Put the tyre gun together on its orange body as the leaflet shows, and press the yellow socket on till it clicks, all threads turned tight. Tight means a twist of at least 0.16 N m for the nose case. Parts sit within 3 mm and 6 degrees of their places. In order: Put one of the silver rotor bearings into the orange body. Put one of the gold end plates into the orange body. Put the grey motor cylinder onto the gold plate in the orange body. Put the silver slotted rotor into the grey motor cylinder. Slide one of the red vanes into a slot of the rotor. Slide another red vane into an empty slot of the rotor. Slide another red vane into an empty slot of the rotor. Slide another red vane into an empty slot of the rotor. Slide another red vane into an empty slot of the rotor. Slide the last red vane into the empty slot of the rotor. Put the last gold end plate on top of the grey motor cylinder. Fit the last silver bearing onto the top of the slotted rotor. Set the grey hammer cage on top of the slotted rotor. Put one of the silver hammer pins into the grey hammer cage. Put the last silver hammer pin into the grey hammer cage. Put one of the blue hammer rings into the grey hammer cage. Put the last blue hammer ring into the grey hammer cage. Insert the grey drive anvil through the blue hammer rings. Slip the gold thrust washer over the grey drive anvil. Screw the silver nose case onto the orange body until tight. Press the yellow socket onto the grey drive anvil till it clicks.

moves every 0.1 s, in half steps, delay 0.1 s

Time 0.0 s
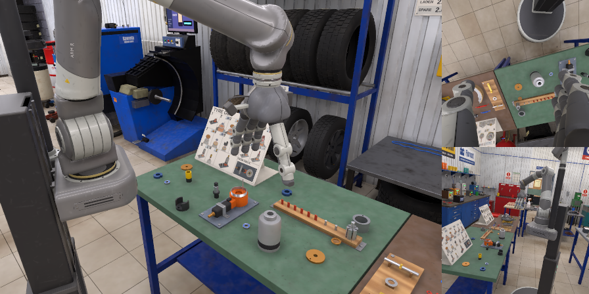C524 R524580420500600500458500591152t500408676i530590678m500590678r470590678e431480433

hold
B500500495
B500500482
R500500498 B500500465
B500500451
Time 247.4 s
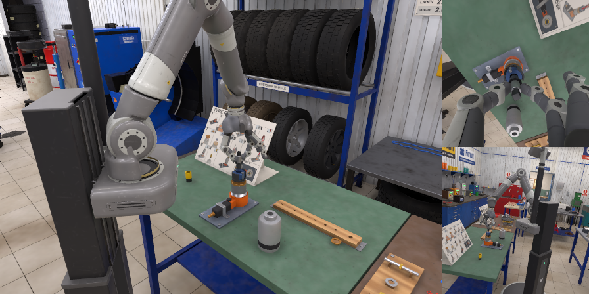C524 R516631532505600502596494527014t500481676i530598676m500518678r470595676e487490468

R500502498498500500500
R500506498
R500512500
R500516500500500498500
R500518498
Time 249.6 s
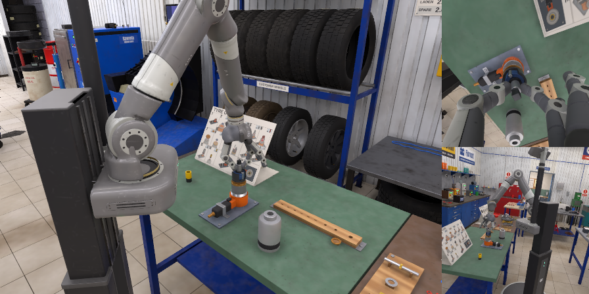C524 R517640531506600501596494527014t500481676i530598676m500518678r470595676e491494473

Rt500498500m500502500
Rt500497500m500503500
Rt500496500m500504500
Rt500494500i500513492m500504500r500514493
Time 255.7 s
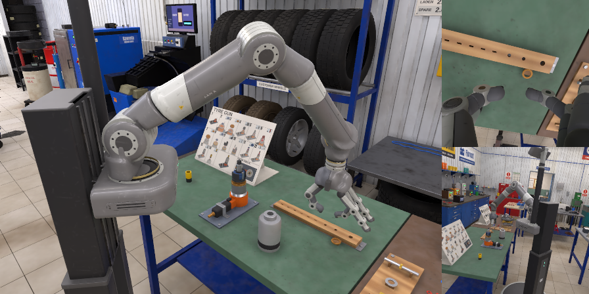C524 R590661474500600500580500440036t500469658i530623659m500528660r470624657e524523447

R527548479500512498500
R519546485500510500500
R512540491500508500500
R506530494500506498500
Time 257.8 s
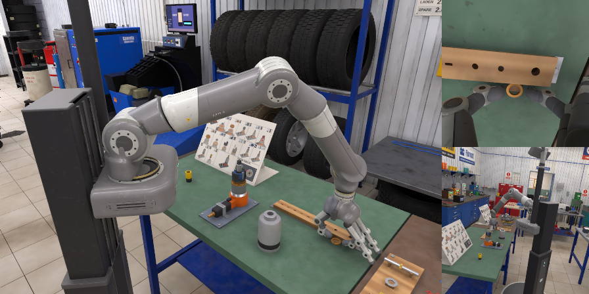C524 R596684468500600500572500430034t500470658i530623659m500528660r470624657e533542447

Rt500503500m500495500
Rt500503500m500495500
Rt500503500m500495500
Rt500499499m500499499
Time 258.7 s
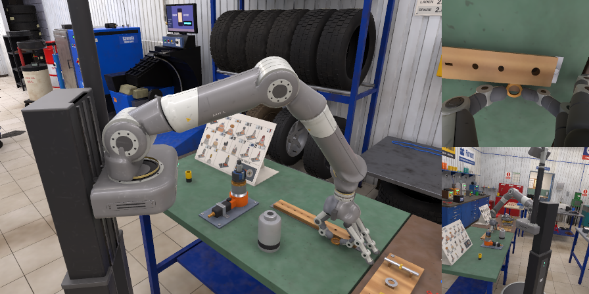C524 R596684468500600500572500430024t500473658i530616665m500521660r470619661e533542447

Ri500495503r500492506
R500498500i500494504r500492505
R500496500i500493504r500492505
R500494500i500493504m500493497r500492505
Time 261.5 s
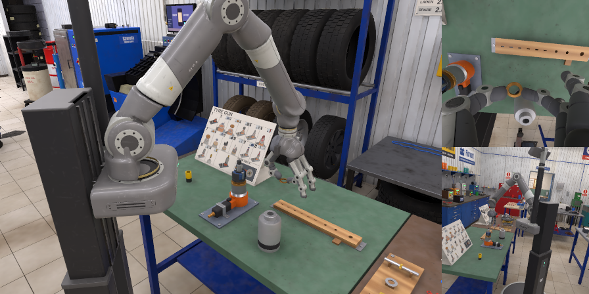C524 R553641503501600500572499430024t500474658i530594676m500521660r470595676e501498462

R423474561
R423476561
R421478562e467484517
R423482561e471488517
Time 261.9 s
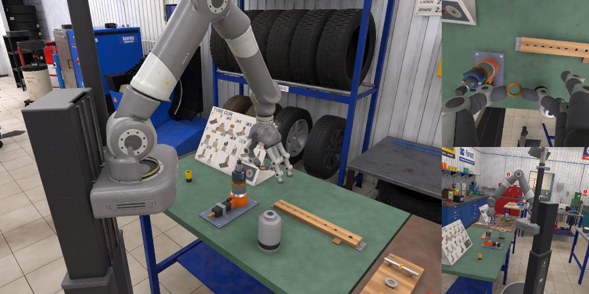C524 R536635517500600500572499430024t500474658i530594676m500521660r470595676e491492468

R432488553
R442494545
R460502532
R479506517
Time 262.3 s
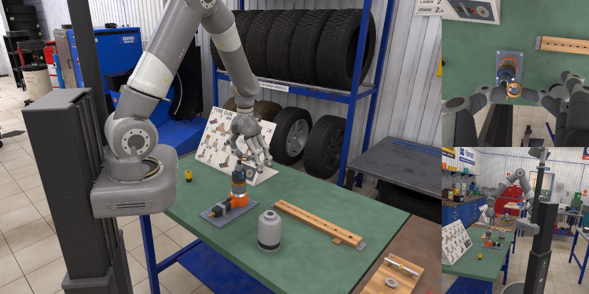C524 R521632529500600499572499430024t500474658i530594676m500521660r470595676e485490473

R492504506
R498502502502500502500
hold
hold
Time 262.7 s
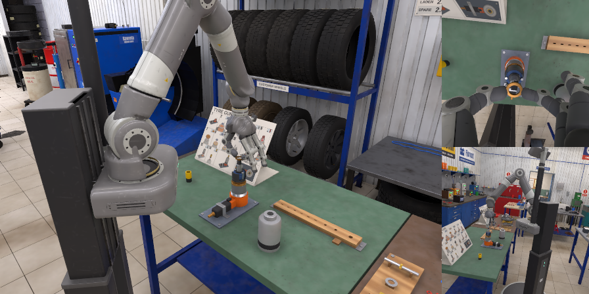C524 R518633531500600500572500430024t500474658i530594676m500521660r470595676e484490474

R500502500
R498506500498500498500
R498512500
R498516500
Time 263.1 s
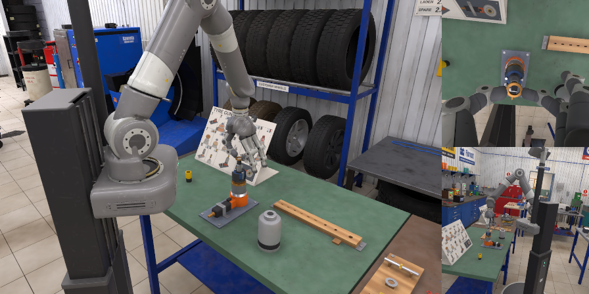C524 R518634531500600499572500430024t500474658i530594676m500521660r470595676e485491475

R500518500
R500520500
R500518500
R500514500
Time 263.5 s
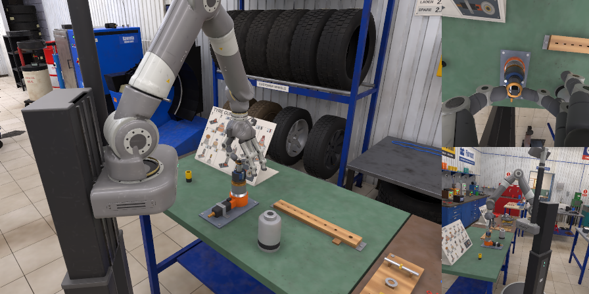C524 R517638531500600499572499430024t500474658i530594676m500521660r470595676e487493477

R500508500
R500506498
hold
hold
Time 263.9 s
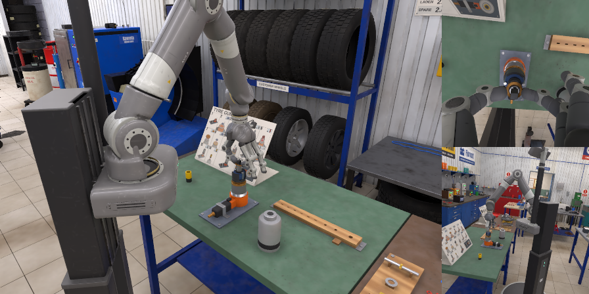C524 R517640531500600499572499430024t500474658i530594676m500521660r470595676e488494478

hold
R500494500
R500488500
R500486500
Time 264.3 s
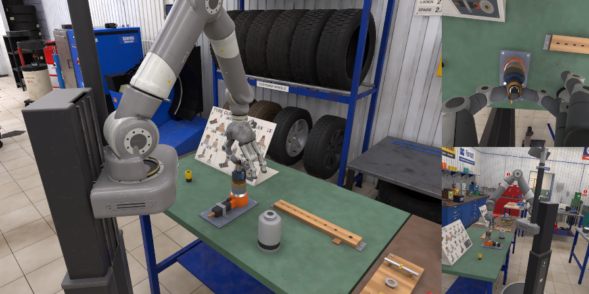C524 R517639531500600499572499430024t500474658i530594676m500521660r470595676e487493478

R500488500
R500492500
hold
hold
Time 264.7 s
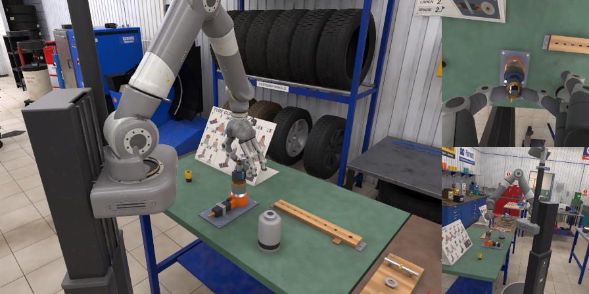C524 R517637531500600499572499430024t500474658i530594676m500521660r470595676e486492477

hold
R498502498509500488500
R498504496517500477500
R494502494521500473500
R494502494519500475500
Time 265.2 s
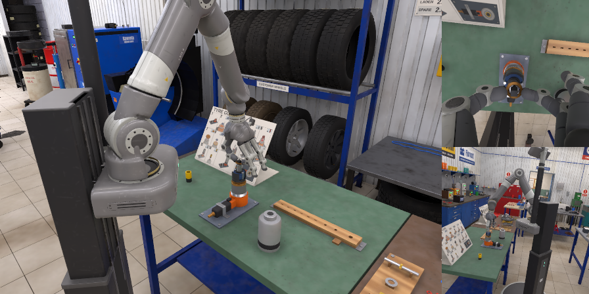C524 R518638531509599505572497430024t500474658i530594676m500521660r470595676e482490476

R496504498513500487500
R498504500
R502506498500500498500
R502508498
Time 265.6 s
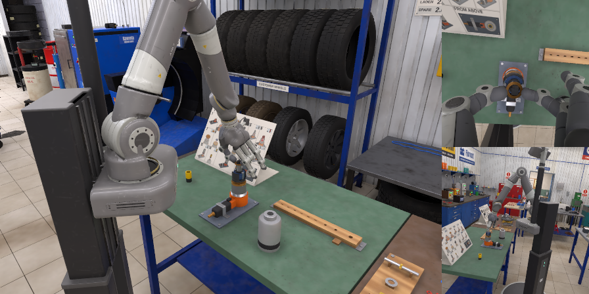C524 R517639531520597515571496430024t500474658i530594676m500521660r470595676e475487477

R498506500
R500504500
hold
hold
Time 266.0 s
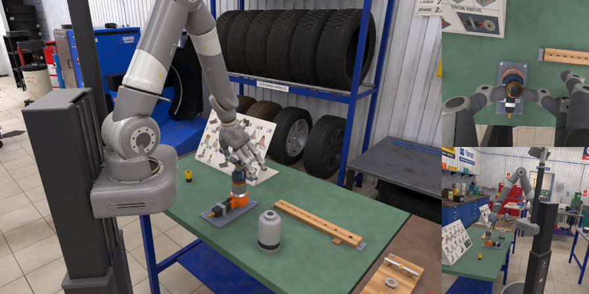C524 R517640531520597515571496430024t500474658i530594676m500521660r470595676e475488479

R498500502
R498500500
hold
R500500498
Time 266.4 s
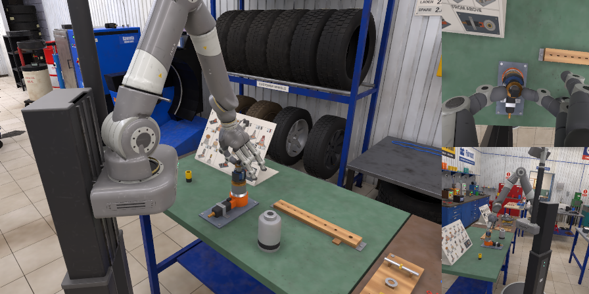C524 R517640531520597515571496430024t500474658i530594676m500521660r470595676e475488479

R500502498
R502502498
hold
R502500500
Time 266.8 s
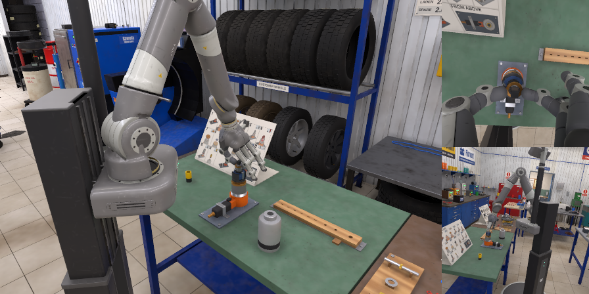C524 R517641530520597515571496430024t500474658i530594676m500521660r470595676e475488480

R500500502
hold
R500500502
R498500500
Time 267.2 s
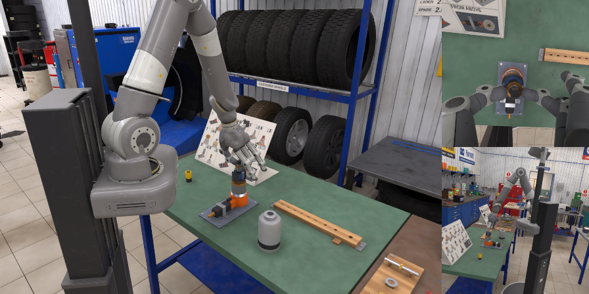C524 R517641531520597515571496430024t500474658i530594676m500521660r470595676e475488480

hold
R498500498
hold
R502500498
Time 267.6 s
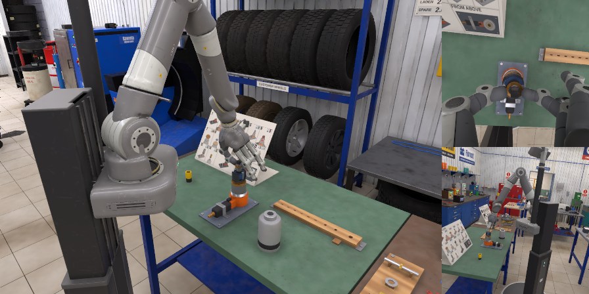C524 R517641531520597515571496430024t500474658i530594676m500521660r470595676e475488480

hold
hold
R500500500
hold
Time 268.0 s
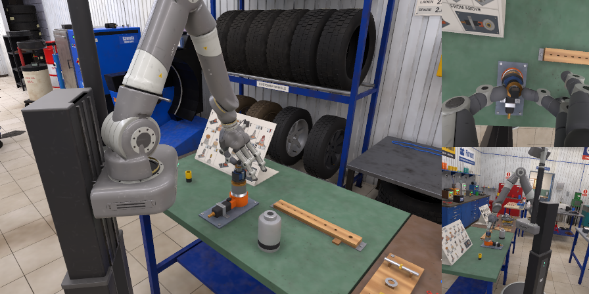C524 R517641531520597515571496430024t500474658i530594676m500521660r470595676e475488480

hold
R500508500
R500514500
R500516500
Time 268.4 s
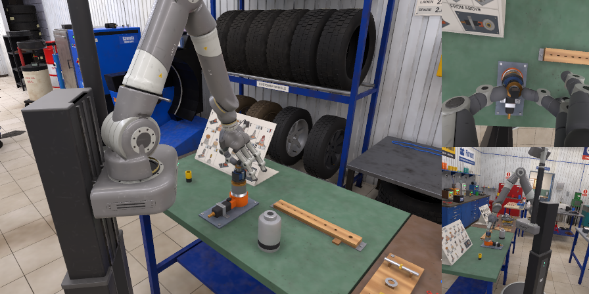C524 R517642531520597515571496430024t500474658i530594676m500521660r470595676e475489481

R500516500
R500514500
R500512500t500503499m500495498
Rt500501499m500498499
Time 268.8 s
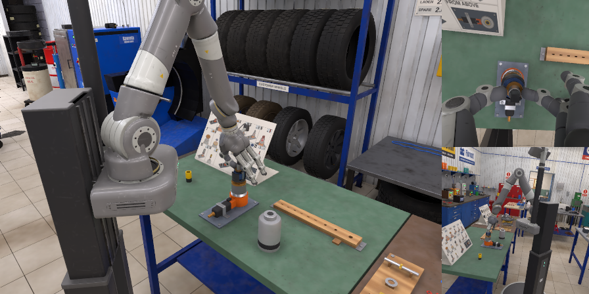C524 R517645531520597515571496430024t500474658i530594676m500521660r470595676e476490484

Rt500499500m500501500
Rt500498500m500502500
Rt500496500m500504500
Rt500494500i500504498m500507500r500504498
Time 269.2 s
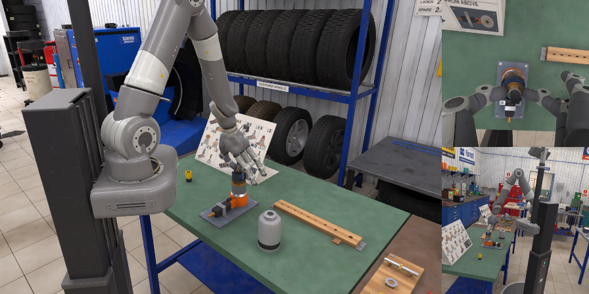C524 R517646531520597515571496430026t500473658i530594676m500522660r470595676e476491485

Rt500497500i500515492r500515492
Ri500517491r500520489
Ri500516490r500519488
Ri500514490r500514490
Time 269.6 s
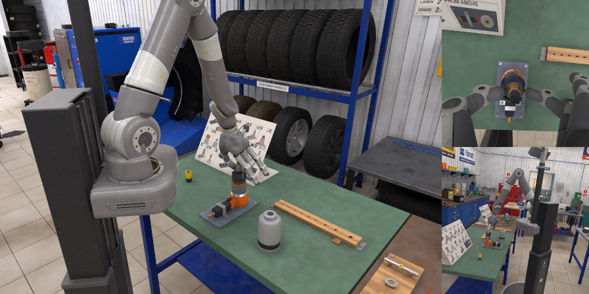C524 R517646531520597515571496430036t500469658i530609669m500528660r470611667e476491485

Ri500512491r500510492
R500492498
R500482498i500505496r500504497
R500470500
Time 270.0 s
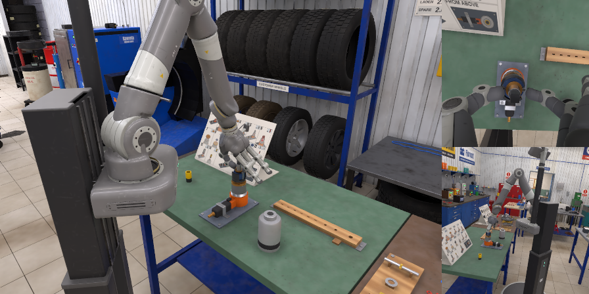C524 R517645531520597515571496430036t500469658i530622659m500528660r470623658e476490484

R500462500i500502498
R500458500
R500456500
R500462500
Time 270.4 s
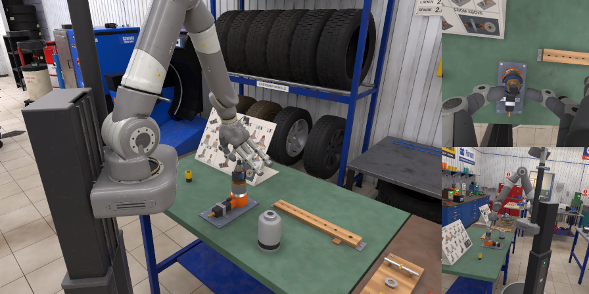C524 R517636531521597515571496430036t500469658i530624657m500528660r470625657e473487477

R500472500
R500486500
R500496500
hold
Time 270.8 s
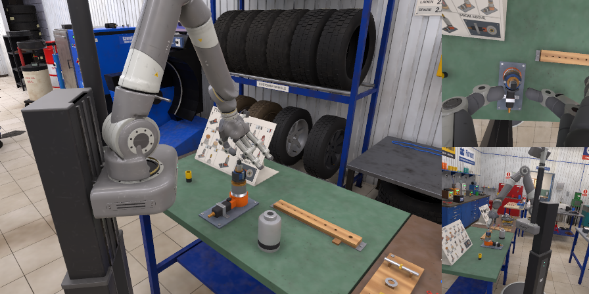C524 R517631531520597515571496430036t500469658i530624657m500528660r470625657e471484472

hold
Rt500498503i500499502m500503503r500498502
Rt500486513i500491508m500516513r500491508
Rt500464520i500479515m500538519r500479515
Rt500452516i500473517m500546514r500477515
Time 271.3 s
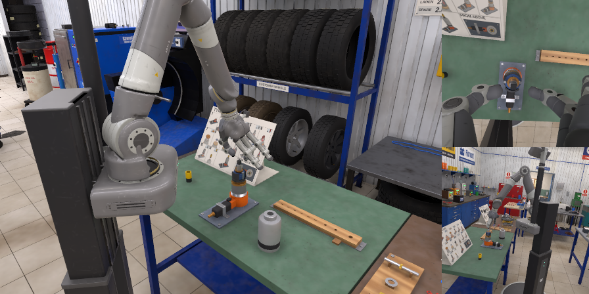C524 R517631531520597515571496430055t500461667i530620661m500539670r470619662e471484472

Rt500455505i500476513m500539505r500476513
Ri500485507r500484507
Rt500485497m500511499r500491504
Rt500494498m500506498
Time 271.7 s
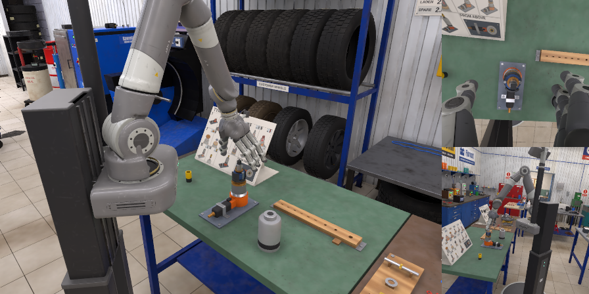C524 R517631531520597515571496430151t500411677i530592677m500585679r470592677e471484472

Rm500504499
R500496498500496500500t500508499i500490500m500493499r500491500
R502492494500488500500t500511500i500487501m500488500r500488500
R507490484500478502500t500511500i500488500m500489500r500489500
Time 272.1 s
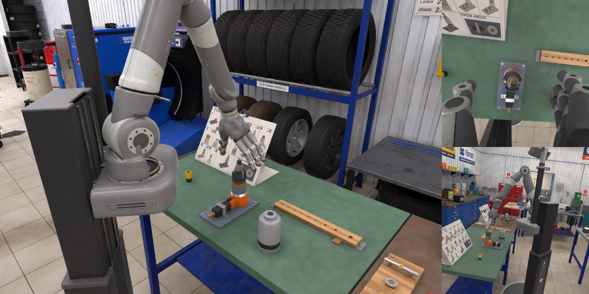C524 R517630530520597515573496432148t500413677i530584678m500584679r470585679e471484472

R511492472498468504500t500509500i500489500m500489500r500489500
R514496465498462504500t500507500i500489500m500489500r500489500e528500451
R512498464498458502500t500506499i500489499m500489499r500489499e530502449
R512498464498456502500t500506499i500489500m500489500r500489500
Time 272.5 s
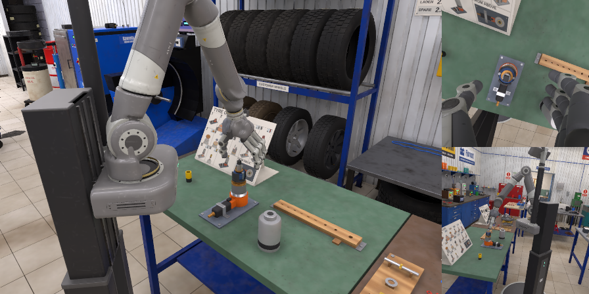C524 R520629524514597518588496453122t500424677i530569678m500569678r470570678e474483463

R514500465498452502500t500507499i500495500m500495500r500490500
R516502463496446502500t500508500i500494500m500495500r500495500
R516504461496440504500t500509500m500496500r500496500
R516504459496436502500t500502500i500499500m500499500r500499500
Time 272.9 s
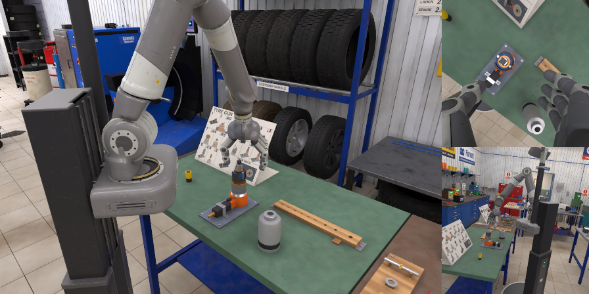C524 R522629516505598520600496491106t500432676i530560678m500561678r470560678e481485452

R516504459494434500500t500502500i500498500m500497500r500496500
R516504459494434500500t500504500i500499500m500498500r500499500
R516506461494432500500t500506500
R516508459494430500500t500504500i500498500m500499500r500499500e534524457
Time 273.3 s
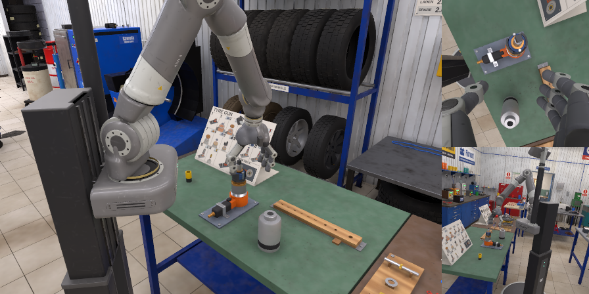C524 R526630507496599516591497542099t500436676i530559678m500558678r470558678e489489442

R514508459494430498500i500499500r500501500e532524461
R516508461496428498500t500501500i500499500m500499500r500499500e525520469
R514508461496428498500i500501500m500501500r500501500e519518475
R514508461494430496500t500501500m500501500e515516477
